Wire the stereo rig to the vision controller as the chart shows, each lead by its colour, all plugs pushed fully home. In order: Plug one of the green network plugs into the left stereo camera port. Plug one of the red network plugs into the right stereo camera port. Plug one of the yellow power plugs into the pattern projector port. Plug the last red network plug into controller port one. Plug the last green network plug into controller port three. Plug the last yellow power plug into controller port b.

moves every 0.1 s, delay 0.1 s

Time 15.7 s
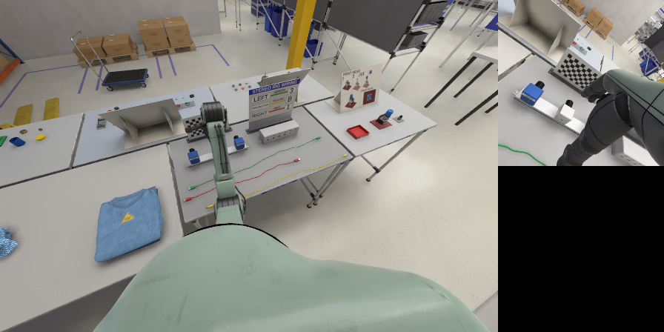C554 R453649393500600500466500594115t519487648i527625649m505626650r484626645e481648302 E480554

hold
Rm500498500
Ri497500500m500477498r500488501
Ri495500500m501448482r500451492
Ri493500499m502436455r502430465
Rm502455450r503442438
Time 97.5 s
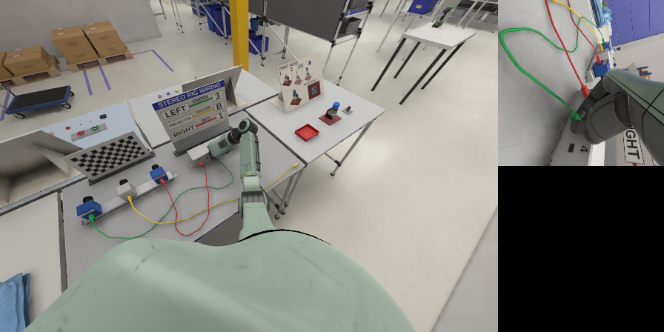C554 R453677391462583541421493439000t521544648i521571650m509554576r486552567e501645306 E534554

R496501505t501518494i503482494
R498501503t499500500i500499500
R499500501t500499500i500501500
R500500500
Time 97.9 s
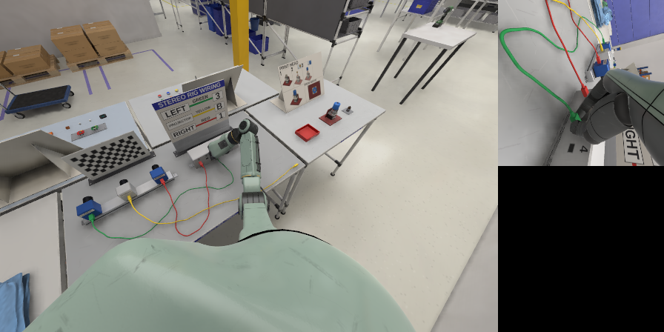C554 R454677391461582542421494439001t521542649i521572650m509554576r486552567e502646305 E534554

R501500499t500500499i500500499
Ri500501500
Rt500496500i499504500m500500501r500500501
R501499500t499491500i499509500m500500502r500498505
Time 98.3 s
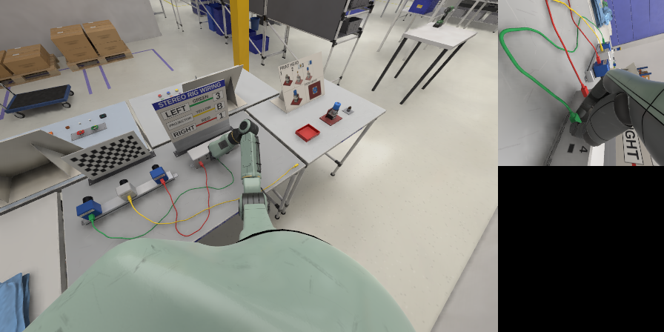C554 R454677390461582542421494439004t521541648i521574650m509554576r486552567e502646304 E534554

R502497498t498491500i499506500m500498508r500499506
R504495497t499495500i500502500m500499505r500499506
R508492495t499499500m499499508r500499506
R514489493i500499500m499500506r500498505
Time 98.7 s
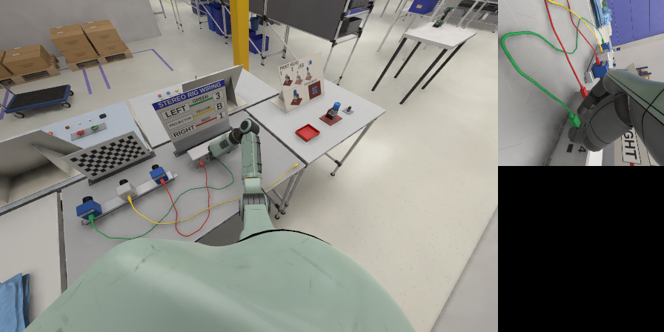C554 R456675389461582542421494439015t520532648i520580650m509553582r487550574e503646304 E534554

R523488491m500500506r500498504
R531488491500501500500
R537489491500506500500m500500502
R541491491500512500500r500500501
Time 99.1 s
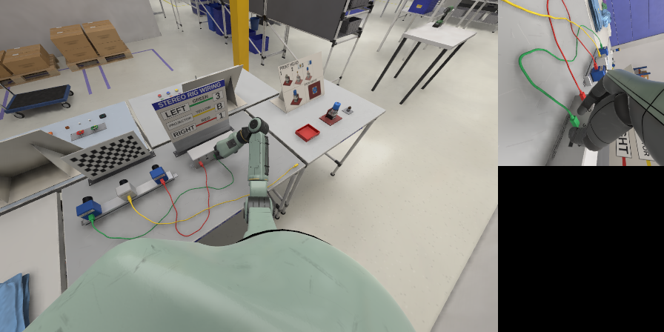C554 R467670386462582543419494441014t520532648i520580650m508552589r487548579e507648301 E534554

R539493491501514500500
R536495493501515500500
R534496495501516500500
R532497496501517499500
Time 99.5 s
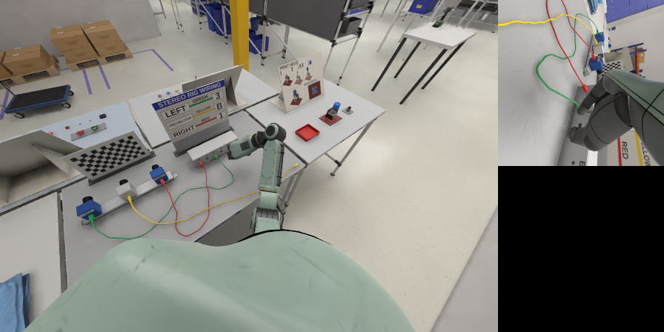C554 R484667383473581552408494460014t520532648i520580650m508552589r487548580e513654293 E534554

R531498495501517499500
R530498495501516500500
R529498496501516499500
R527499497501517499500
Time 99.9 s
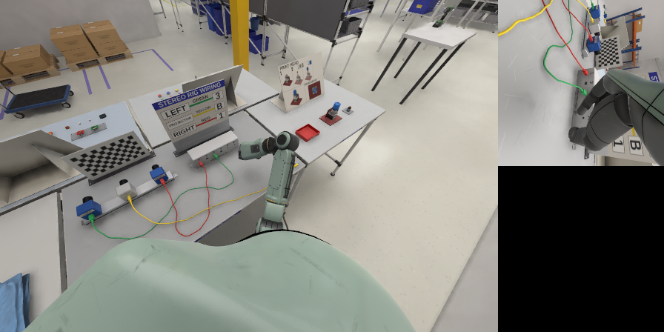C554 R499666381487581558401495485014t520532648i520580650m508552589r487548580e517659284 E534554

R527500497501517499500
R527499497501517499500
R527499497501517499500
R526500498501517499500
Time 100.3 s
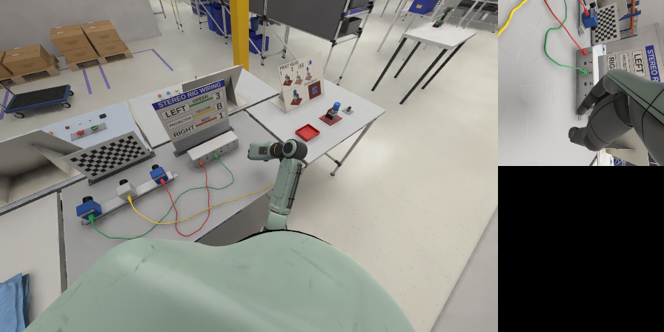C554 R511665379503580560401496511014t520532648i520580650m508552589r487548580e518662277 E534554

R527500498501517499500
R527501498501517498500
R527501498501517498500
R527501498501517499500
